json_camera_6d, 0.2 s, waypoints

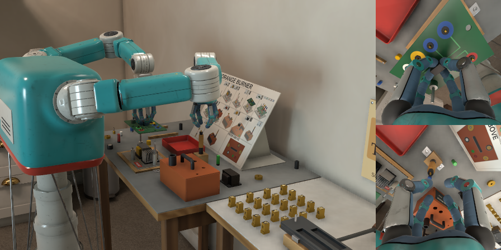R 57 -6 1635, 0 96 30, 48 26 -84, 31, tips 0 -22 123, 23 0 123, 0 23 123, -22 0 123. L -157 -11 1697, 1 96 30, 43 27 -86, 17, tips 0 13 122, 10 0 123, 0 -18 122, -11 0 123. Base. Camera 638, 0 -95 -30
{"right": {"position": [0.057, -0.006, 1.635], "rotation": [0.879, -0.139, 0.456, 0.476, 0.262, -0.839], "gripper": 0.031, "thumb": [0.000, -0.022, 0.123], "index": [0.023, 0.000, 0.123], "middle": [0.000, 0.023, 0.123], "ring": [-0.022, 0.000, 0.123]}, "left": {"position": [-0.157, -0.011, 1.697], "rotation": [0.904, -0.132, 0.408, 0.428, 0.265, -0.864], "gripper": 0.017, "thumb": [0.000, 0.013, 0.122], "index": [0.010, 0.000, 0.123], "middle": [0.000, -0.018, 0.122], "ring": [-0.011, 0.000, 0.123]}, "base": [0.000, 0.000, 0.000]}

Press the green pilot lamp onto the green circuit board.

{"right": {"position": [0.092, 0.025, 1.642], "rotation": [0.830, -0.163, 0.533, 0.557, 0.248, -0.792], "gripper": 0.031, "thumb": [0.000, -0.023, 0.123], "index": [0.023, 0.000, 0.123], "middle": [0.000, 0.023, 0.123], "ring": [-0.022, 0.000, 0.123]}, "left": {"position": [-0.158, 0.008, 1.685], "rotation": [0.903, -0.131, 0.409, 0.429, 0.263, -0.864], "gripper": 0.002, "thumb": [0.000, -0.012, 0.104], "index": [-0.026, -0.001, 0.091], "middle": [0.000, 0.018, 0.095], "ring": [0.021, -0.001, 0.097]}, "base": [0.000, 0.000, 0.000]}
